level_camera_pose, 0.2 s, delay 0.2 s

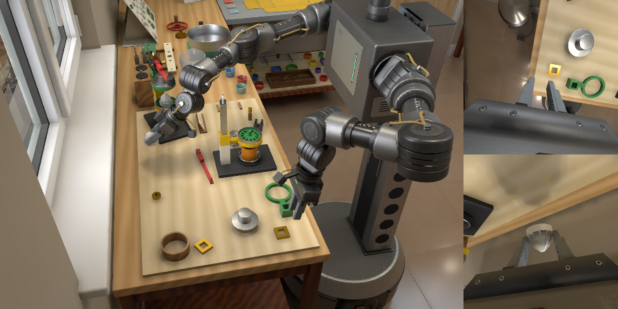R -295 912 1220, -71 70 7, -11 0 -99, 46. L 159 882 832, -17 98 -3, -16 0 99, 26. Base. Camera 1046, -1 63 77, 100 2 0
R426728555429570507489500401046 L540720458483598497484500599026 B500500500

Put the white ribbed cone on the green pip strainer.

R434701547430571506504513401045
